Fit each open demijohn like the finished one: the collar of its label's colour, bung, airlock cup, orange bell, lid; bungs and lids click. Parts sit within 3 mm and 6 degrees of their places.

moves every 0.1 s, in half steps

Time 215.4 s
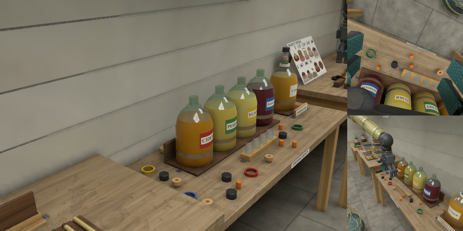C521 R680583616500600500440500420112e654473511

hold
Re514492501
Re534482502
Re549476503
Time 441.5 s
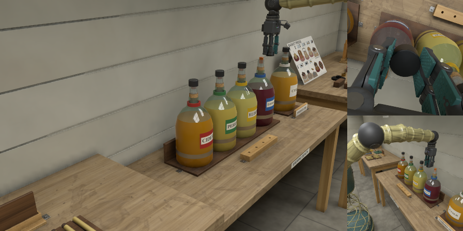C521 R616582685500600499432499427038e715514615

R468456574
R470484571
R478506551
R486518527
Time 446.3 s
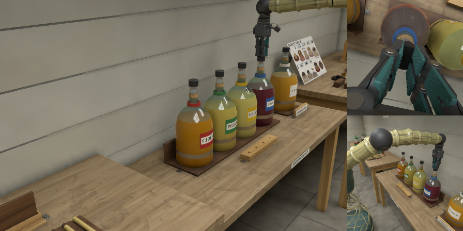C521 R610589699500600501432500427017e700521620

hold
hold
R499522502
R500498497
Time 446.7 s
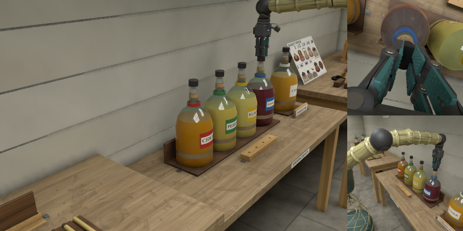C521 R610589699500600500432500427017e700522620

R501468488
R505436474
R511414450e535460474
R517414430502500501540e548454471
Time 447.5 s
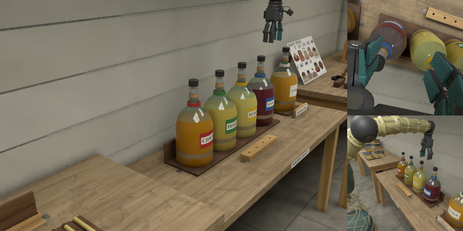C521 R617567673500600501432500427079e717507609

R512518449498500499539
R507522472
R501516488
hold
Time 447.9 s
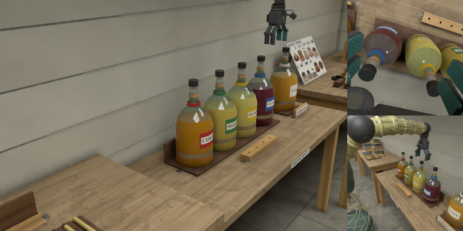C521 R618571668500600500432500427112e722506608

hold
hold
hold
hold
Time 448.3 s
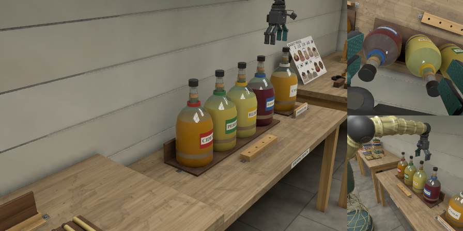C521 R618571668500600500432500427112e722506608

hold
hold
hold
hold
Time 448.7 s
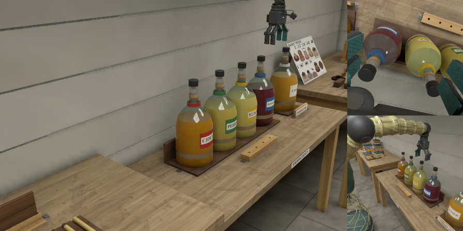C521 R618571668500600500432500427112e722506608

done
